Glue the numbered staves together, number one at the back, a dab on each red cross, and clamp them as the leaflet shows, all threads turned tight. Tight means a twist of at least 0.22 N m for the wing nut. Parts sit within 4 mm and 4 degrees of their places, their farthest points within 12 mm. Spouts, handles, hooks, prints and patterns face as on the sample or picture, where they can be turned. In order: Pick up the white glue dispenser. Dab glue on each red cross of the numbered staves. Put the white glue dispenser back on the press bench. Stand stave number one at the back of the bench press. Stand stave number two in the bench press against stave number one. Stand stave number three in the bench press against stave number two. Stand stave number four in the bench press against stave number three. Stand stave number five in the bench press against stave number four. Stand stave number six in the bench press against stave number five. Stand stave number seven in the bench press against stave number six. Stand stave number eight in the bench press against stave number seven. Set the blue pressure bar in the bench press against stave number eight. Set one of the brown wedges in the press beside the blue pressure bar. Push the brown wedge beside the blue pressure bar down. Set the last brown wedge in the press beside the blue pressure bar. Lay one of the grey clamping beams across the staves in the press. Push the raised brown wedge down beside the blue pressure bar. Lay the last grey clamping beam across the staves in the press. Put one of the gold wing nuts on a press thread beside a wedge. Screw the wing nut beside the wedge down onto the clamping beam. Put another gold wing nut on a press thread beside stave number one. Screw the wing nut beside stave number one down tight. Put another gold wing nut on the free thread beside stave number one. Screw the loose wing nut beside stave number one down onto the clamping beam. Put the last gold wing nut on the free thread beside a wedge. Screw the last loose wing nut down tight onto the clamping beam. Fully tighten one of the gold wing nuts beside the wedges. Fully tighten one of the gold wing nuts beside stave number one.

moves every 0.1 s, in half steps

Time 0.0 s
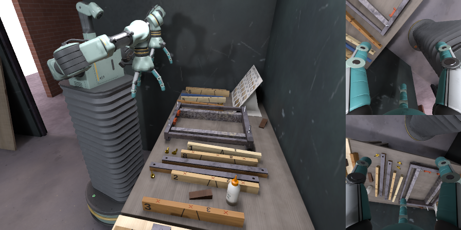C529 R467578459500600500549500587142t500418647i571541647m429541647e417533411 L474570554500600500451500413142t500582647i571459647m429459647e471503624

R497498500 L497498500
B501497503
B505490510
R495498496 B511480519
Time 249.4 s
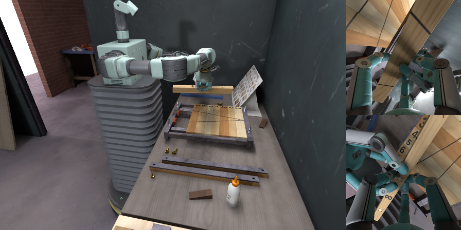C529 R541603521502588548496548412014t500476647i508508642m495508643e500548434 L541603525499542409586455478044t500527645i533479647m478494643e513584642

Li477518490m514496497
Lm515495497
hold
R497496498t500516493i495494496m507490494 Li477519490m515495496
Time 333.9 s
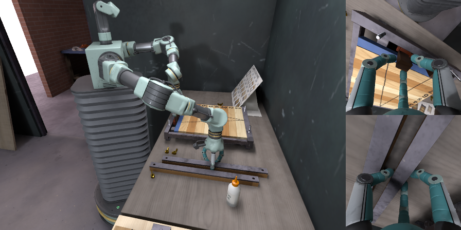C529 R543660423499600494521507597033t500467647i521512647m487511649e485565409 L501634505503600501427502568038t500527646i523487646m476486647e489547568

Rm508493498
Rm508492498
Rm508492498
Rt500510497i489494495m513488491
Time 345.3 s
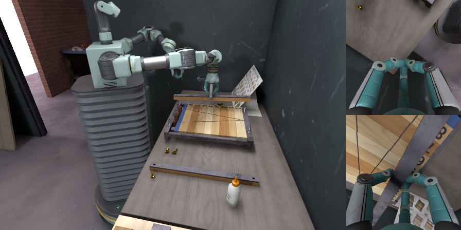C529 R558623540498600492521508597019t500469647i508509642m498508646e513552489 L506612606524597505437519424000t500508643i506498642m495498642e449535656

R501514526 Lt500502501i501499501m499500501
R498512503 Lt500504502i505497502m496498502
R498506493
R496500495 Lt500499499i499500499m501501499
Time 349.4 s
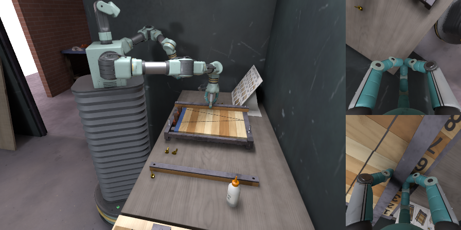C529 R559640541495600495523506597019t500468647i508509642m498508646e512565496 L506612605524597505437519424000t500509643i507497642m494498642e450535655

Lt500481488i478512483m522512482
Lt500488493i485509489m516509488
L497496498t500494497i493504496m508505495
Lt500501501i500500501m500500501
Lt500504502i505497503m496497503
R495498496500500500500t500523491i486489489m519481482
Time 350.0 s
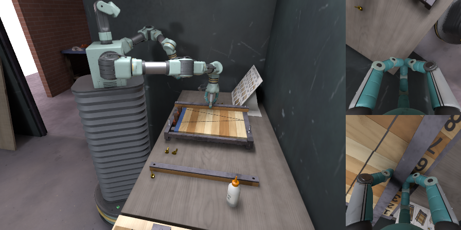C529 R559640541495600495523506597019t500468647i508509642m498508646e512564496 L506612605524597505437519424003t500511644i508497644m492497644e450535655

Rt500510497i494495496m508491494 Lt500501500i501500500m500499500
Rt500499500i501500500m499500500 Lt500491495i488507493m512507492
Rt500498500i501501500m498501500 Lt500482489i478512484m522512483
Rt500497500i502501500m497501500 Lt500483489i479511483m521512483
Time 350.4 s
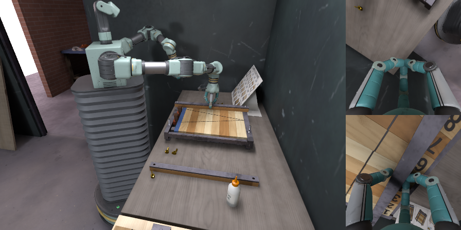C529 R559639541495600495523506597023t500466647i510510643m496510646e512565496 L506612605524597505437519424000t500508643i506498642m495498642e450535655

Rt500497499i503502500m497501499 Lt500488493i485508489m515508489
Rt500490500i514506503m483506500 Lt500495497i493503495m507504495
Ri517507503m470512499 Lt500502501i501499501m499500501
Rt500496500i516506503m476508501 Lt500505502i505497502m495498502
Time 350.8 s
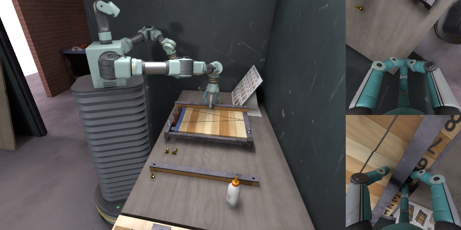C529 R559640541495600495523506597051t500457647i523515645m477517646e512565496 L506612605524597505437519424000t500510644i507498643m494497643e450535655

Rt500502500i510504502m487504501 Lt500504502
R495496496t500506500i506502501 Lt500499500i500499500m499500500
R495486496t500506500 Lt500489495i488506493m512507493
R495470496m500499500 Lt500481489i478512484m522512484
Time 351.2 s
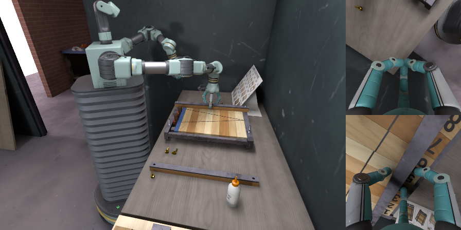C529 R559639541495600495523506597057t500462647i530518647m469519647e512564496 L506612605524597505437519424000t500508643i506498642m494498642e450535655

R495452496
R495442496t500501500 Lt500492495i489506493m512506492
R497452498 Lt500498499i497502499m504502498
R495474496 Lt500505502i505498503m496497503
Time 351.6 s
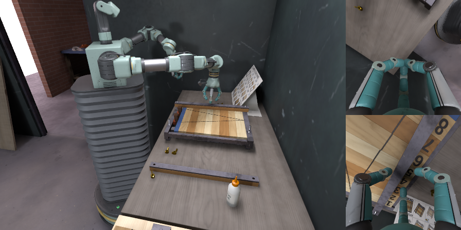C529 R559630541495600495523506597056t500464647i531518647m469518647e512559494 L506612605524597505437519424000t500509644i507498643m494498643e450535655

hold
hold
Lt500494497i494503496m507503495
Lt500485492i482509488m518510487
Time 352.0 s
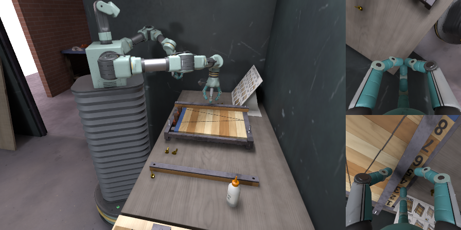C529 R559630541495600495523506597056t500464647i531518647m469518647e512558494 L506612605524597505437519424000t500509644i508498643m494497643e450535655

Lt500481488i477512482m523513481
R497498498 Lt500488493i484508489m515509489
Lt500495497i492504495m507504495
Lt500502501i500499501m499500501
Lt500504502i504497503m495498503
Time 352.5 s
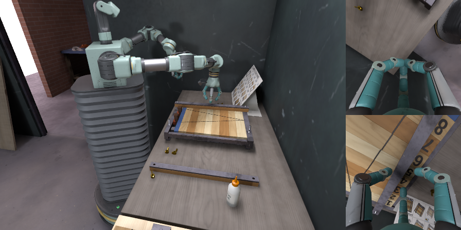C529 R559630541495600495523506597056t500464647i531518647m469518647e512558495 L506612605524597505437519424000t500509643i507498643m494497643e450535655

Lm496498502
Lt500499500i500499500m499500500
R494498481 Lt500490495i488507492m512507492
R483498438501500498500 Lt500482489i478512483m522512483
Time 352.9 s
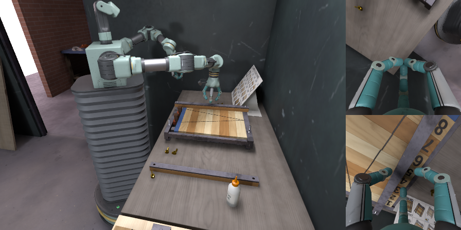C529 R559630541495600495523506597056t500464647i531518647m469518647e513558494 L506612605524597505437519424000t500509644i507497643m493497643e450535655

R474498397 Lt500483489i479512483m521512483
R465498371503500500500e504480355 Lt500490494i487507491m513507491e504504498
R465498365503500500500 Lt500497498i495503497m505503497
R465500365 Lt500504502i504498502m497498502
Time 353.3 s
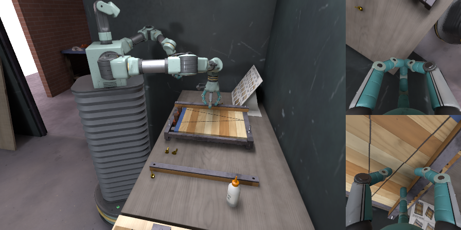C529 R554630520496600496523505597056t500464647i531518647m469518647e514554467 L506612604524597505437519425000t500508643i506498642m494498642e450535655

R465500368501500498500 Lt500504502i505498502m496497502
R465504368 Lm497498502
R463506367 Lt500497498i496502498m504502498
R463508367502498501500 Lt500487493i484508490m515509490
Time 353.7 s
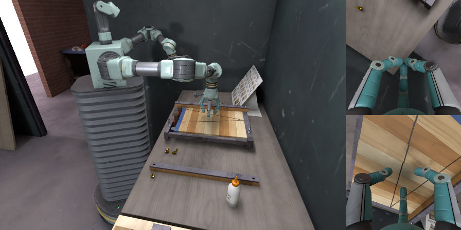C529 R548631495498600497523504597056t500464647i531518647m469518647e508553442 L506612605524597505437519424004t500511645i510496644m492496644e450536655

R466508366503498500500 Lt500481488i476513482m523513481
R466510366 Lt500486492i483509487m517510487
R465512368 Lt500494496i491505494m509505494
R465516368500500500500 Lt500501500i499500500m501501500
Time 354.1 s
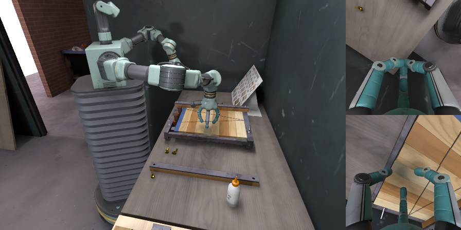C529 R542633469498600498522502597056t500464647i531518647m469518647e496554421 L506612604524597505437519424000t500508643i506498642m495498642e450536655

R465518371501500498500 Lt500505502i505497502m496498502
R467522372 Lm496498502
R467526372501500498500 Lt500502501i503498501
R467532372 Lt500491496i490505494m509505494
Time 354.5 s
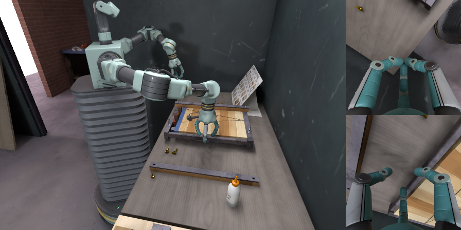C529 R537638445499600499522501598056t500464647i531518647m469518647e482557406 L506612604524597505437519424006t500512645i510496644m491496644e450536655

R466536374501500498500e438510452 Lt500483490i479511485m520511485
R466542376 Lt500482489i477512483m522512482
R469544383 Lt500487493i484509489m517509488
R473544401 Lt500494497i491505495m509505495
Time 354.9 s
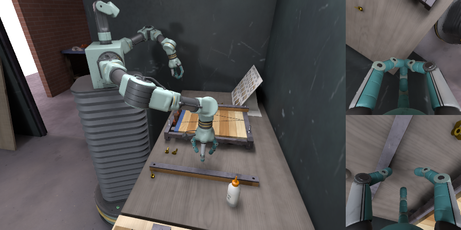C529 R531646421499600500522500598056t500464647i531518647m469518647e470559398 L506612604524597505437519425000t500507643i506498642m495498642e450536655

R478536425500500497500 Lt500501500i499500500m501501500
R488520459 Lt500505502i505497503m496498503
R493506485 Lm496498502
Lt500502501
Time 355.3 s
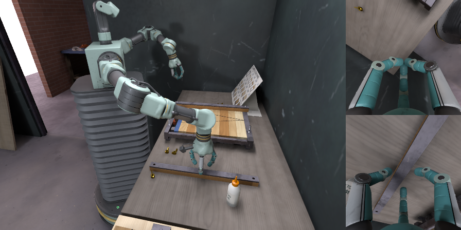C529 R528652410500600500522499598056t500464647i531518647m469518647e466561396 L506612604524597505437519425005t500512645i510496644m492496644e450536655

Lt500491496i490505494m510506494
Lt500483490i479511485m520512485
R499496502 Lt500482489i477513482m522513482
R499500502 Lt500488492i484509488m516509487
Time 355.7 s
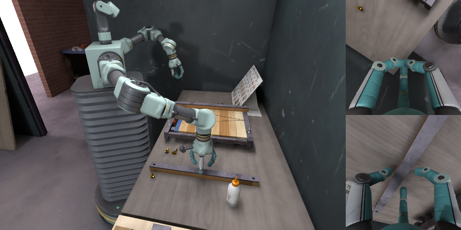C529 R528652410500600500522500598056t500464647i531518647m469518647e466561396 L506612604524597505437519424000t500508643i506498642m495498642e450536655

R499514504500498500500 Lt500494497i492504495m509504494
R497530508 Lt500501500i500499500m501499500
R498540506 Lt500505502i505497502m496497502
R498538503499500502500 Li504498502
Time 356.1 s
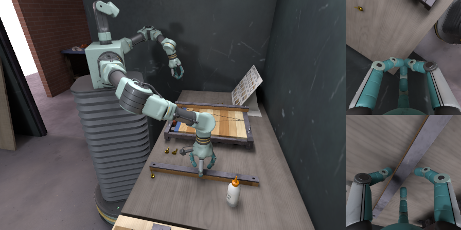C529 R528657411500600500521500598056t500464647i531518647m469518647e468563397 L506612604524597505437519425001t500510644i508497643m493497643e450536655

R498522503 Lt500502501
R497506500500500500500 Lt500492496i490505494m510505494
Lt500483490i480511485m520511485
Lt500481489i478512483m522513483
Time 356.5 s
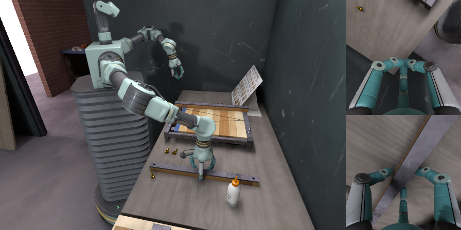C529 R528660411500600500521500598056t500464647i531518647m469518647e469564398 L506612604524597505437519425000t500508643i506498642m495497642e450536655

R498496503 Lt500487493i484509489m516509488
Lt500494497i491505495m509505495
Rt500505500i496497500m505497500 Lt500501500i499500500m501501500
Lt500505502i504497503m495498503
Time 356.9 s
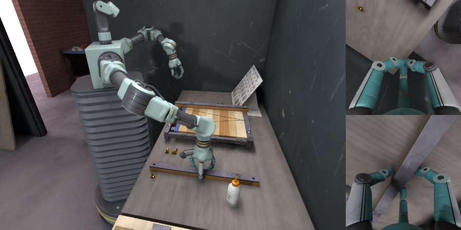C529 R528660411500600500521500598051t500466647i529517647m471517647e470564398 L506612604524597505437519424000t500509644i507498643m494497643e450536655

Rt500505500i496497500
Rt500505500i496498500m505497500 Li503498501
Rt500505500i496498500m505497500 Lt500492496i490505494m510506494
Rt500501500i496498500m505497500 Lt500483490i480511485m521512484
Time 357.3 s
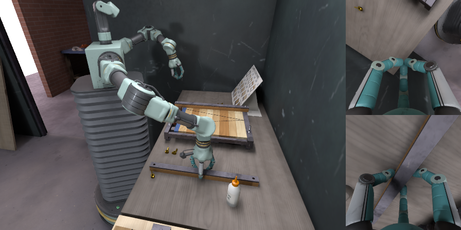C529 R528660411500600500521500598041t500471647i525515647m476514647e470564398 L506612604524597505437519425000t500509643i507497643m494498643e450536655

Rt500499500i496497500m501500500 Lt500481489i478512483m522513482
Ri496497500 Lt500487492i484509488m517509487
Ri495497500 Lt500494497i492505495m509505494
Ri495497500 Lt500501500i499500500m501501499
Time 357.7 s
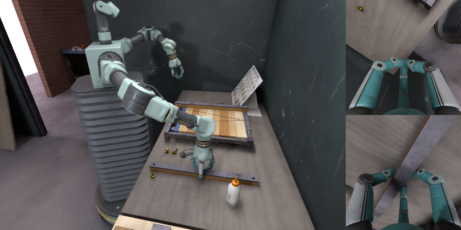C529 R528660411500600500521500598040t500469647i521513647m477514647e470564398 L506612604524597505437519424000t500508643i506498642m495498643e450536655

Ri495496499 Lt500505502i505497503m495498502
Ri494496499
Ri494495499
Lt500492496i490505494m510505494
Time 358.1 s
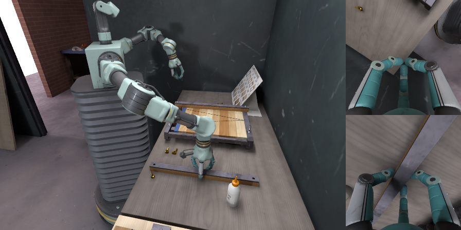C529 R528660411500600500521500598037t500469647i518512648m477514647e470564398 L506612604524597505437519424006t500512645i510496645m491496644e450536655

Ri494495499 Lt500483490i479511485m521511485
Ri494494499 Lt500481488i477513482m523512482
Ri494494499 Lt500487493i484509488m516509488
Ri493493498 Lt500494496i492505494m509505494
Ri493493498 Lt500501500i499500500m501501500
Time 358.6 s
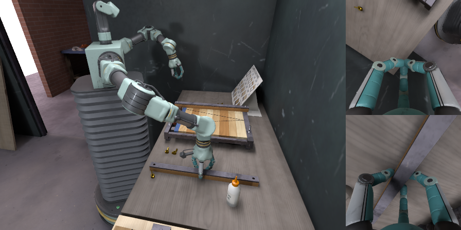C529 R528660412500600500521500598035t500469647i514512649m477514647e470564398 L506612604524597505437519424000t500508643i506498642m495498642e450536655

Ri492492498 Lt500505502i505497503m496497503
hold
Ri492491497 Lt500502501i503498501
Ri491491497 Lt500492496i490505494m509505494
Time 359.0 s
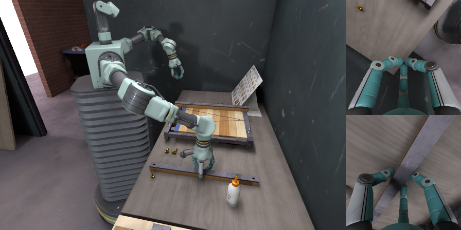C529 R528660412500600500521500598034t500468647i511510649m477514647e470564398 L506612604524597505437519424006t500512645i510496644m491496645e450536655

Rt500512496i485487490m512492495 Lt500483491i479511485m520512485
Rt500521492i476482481m523486488 Lt500481489i478512483m522513482
Rt500527488i471478473m528483482 Lt500487493i484509488m517509488
R497492500t500527488i477478477m519486487 Lt500494497i492505495m509505494
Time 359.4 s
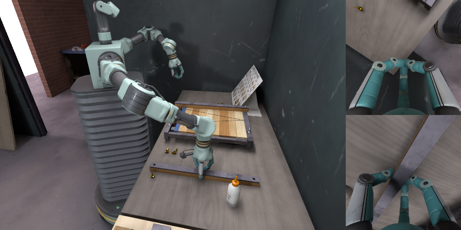C529 R528660411500600500521500598020t500470647i501509645m490510642e470564398 L506612604524597505437519425000t500508643i506498642m495498642e450536655

R497482500t500528488i480478481m513487491 Lt500501500i499500499m501501499
R497468500t500527488i481478481 Lt500505502i505497502m495498502
R499448502i482478481m516487488
R499430504i483477482
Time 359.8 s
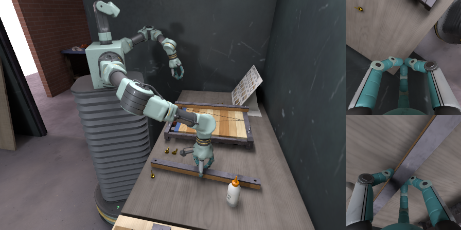C529 R528656411500600500521500598020t500469647i500509645m489509642e468563397 L507612604524597505437519425006t500512645i510496644m491496644e450536655

R498408503 Lt500492496i490505495m510506494
R499398512 Lt500483490i480511486m521511485
R507400538i485476482 Lt500481489i477513483m523512483
R515410571e527474514 Lt500487492i484509488m517509488e505500496
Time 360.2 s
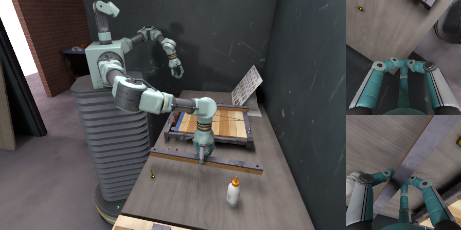C529 R529639415500600501521499598020t500469647i500509645m489509642e464559395 L506612604524597505437519425000t500508643i506498642m495498642e450536655

R522422595e547476524 Lt500494496i492505494m509505494
R525432605e554474532 Lt500501500i499500500m501501500
R524444609i486475482e563480539 Lt500505502i505497503m496497503
R523452611e564478544
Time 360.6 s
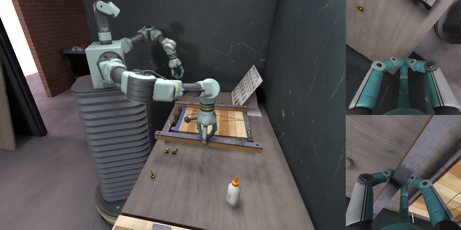C529 R534629434500600500521500598020t500469647i500509645m490509642e472554399 L507612604524597505437519424003t500511644i508497644m493497644e450535655

R522460613 Lt500502501m497498501
R524468614 Lt500492496i490505494m510506493
R524470616i487474483 Lt500483490i480511485m520512484
R526476618 Lt500481489i478512483m522512483
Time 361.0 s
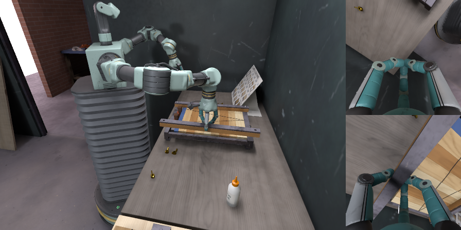C529 R539624456499600500521500598019t500469647i501508645m490508642e484551409 L507612604524597505437519425000t500508643i506498642m495498642e450536655

R526482618497500500500 Lt500487493i484509488m516509488
R524486614 Lt500494497i491505495m509505495
R520488599 Lt500501500i499500500m501500500
R513490577i488473483 Lt500505502i505497503m496497503
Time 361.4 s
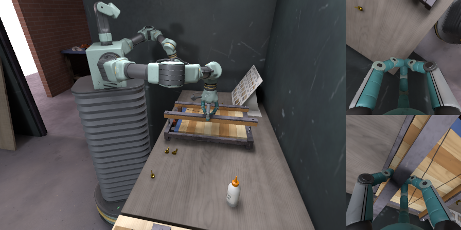C529 R544624476499600499521501598019t500469647i501508645m490508642e497551423 L507612604524597505437519424000t500509644i507497643m494497643e450536655

R507498542t499529487 Lm496497502
R500504517 Li503498501
R497506500t499529487i489473484 Lt500492496i490506494m510505494
R497502498 Lt500483490i479512485m520512485
